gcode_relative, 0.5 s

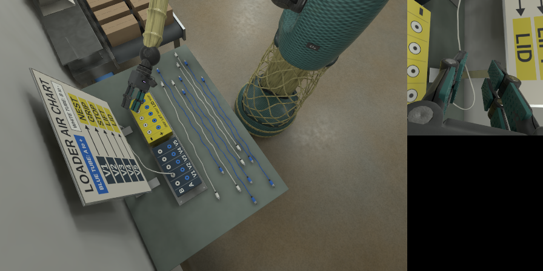R 861 -613 995, 91 5 -41, 37 -53 76, 34. Base. Camera 1116 -165 1809, -32 -12 -94, -45 89 4

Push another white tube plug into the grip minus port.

G91 G1 X2.5 Y-102.2 Z-16.2 A-14.6 B15.5 C2.8 S33.9
M100 (base) -0.1 0.0 0.0
